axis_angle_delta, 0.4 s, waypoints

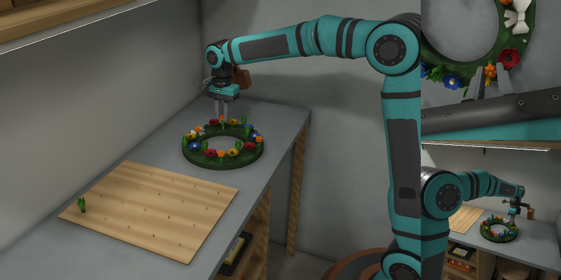R 749 -74 74, 0 0 -100, 100 6 0, 21. Camera 36 915 692, 53 -68 -51, -80 -60 -4

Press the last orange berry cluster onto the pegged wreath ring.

position: -0.1 0.0 -2.2; gripper: 0.0
